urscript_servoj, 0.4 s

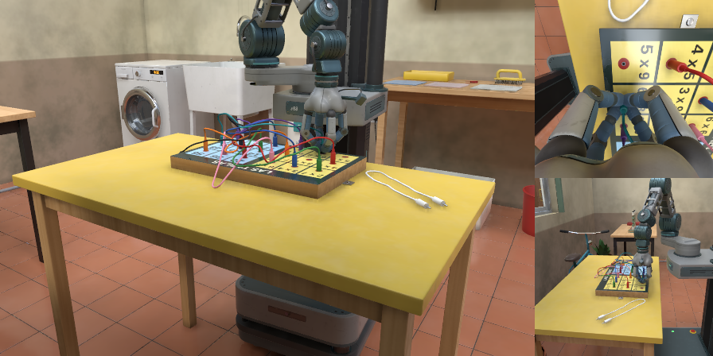R joints 60 -117 29 119 0 33 108, 328 141 52, 0 0 -100, 63 -78 0, 5, tips 0 -10 153, 8 0 152, 0 15 155, -15 0 156. Torso joints 573. Base. Camera 1447 556 349, -84 -44 -31, -46 89 -1
servoj([1.0513, -2.0449, 0.5023, 2.0765, 0.0001, 0.5676, 1.8891])
rq_move(247)
set_thumb([0.000, -0.010, 0.153])
set_index([0.008, 0.000, 0.152])
set_middle([0.000, 0.015, 0.155])
set_ring([-0.015, 0.000, 0.156])
set_torso([0.573])
set_base([0.000, 0.000, 0.0000])

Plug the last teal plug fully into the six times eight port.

servoj([1.0528, -2.0487, 0.4965, 2.0764, -0.0004, 0.5701, 1.8911])
rq_move(255)
set_thumb([0.000, -0.006, 0.150])
set_index([-0.002, 0.000, 0.145])
set_middle([0.000, -0.002, 0.145])
set_ring([0.002, 0.000, 0.145])
